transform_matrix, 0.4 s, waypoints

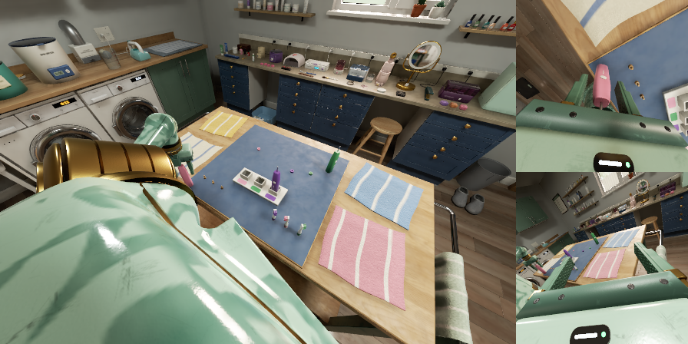R 311 -328 247, 70 71 -4, 69 -69 -23, 110. L 155 586 91, -1 -1 -100, 90 -44 -1, 50. Base. Camera 89 60 600, 43 50 -75, 76 -65 0
right matrix: 0.191 0.688 0.700 0.311 -0.128 -0.690 0.713 -0.328 0.973 -0.226 -0.043 0.247; gripper: 0.110
left matrix: 0.436 0.900 -0.009 0.155 0.900 -0.436 -0.005 0.586 -0.009 -0.006 -1.000 0.091; gripper: 0.050
base: 0.000 0.000 0.000

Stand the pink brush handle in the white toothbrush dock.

right matrix: 0.190 0.688 0.700 0.311 -0.128 -0.690 0.713 -0.328 0.973 -0.225 -0.043 0.247
left matrix: 0.436 0.900 -0.009 0.155 0.900 -0.436 -0.003 0.586 -0.007 -0.006 -1.000 0.091; gripper: 0.010
